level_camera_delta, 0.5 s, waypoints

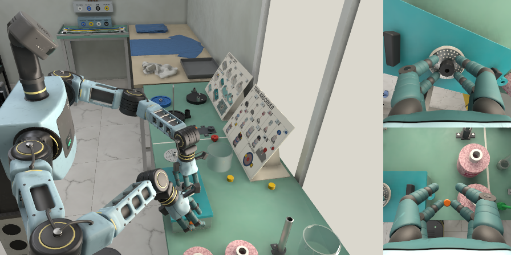R 34 749 637, 56 82 12, 20 0 -98, 29, tips 18 -23 131, 19 23 131, -19 14 129, -19 -14 130. L 1 791 836, 0 100 0, 52 0 -86, 29, tips 19 22 131, 19 -23 131, -19 -22 131, -19 21 131. Base. Camera 885, 2 54 84, 100 -3 0

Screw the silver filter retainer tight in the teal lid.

R500500500500500500501t500500500i500501500m500498499r500503498 L500503500500637500499t500499500i500501499m500501500r500501500 B500500500
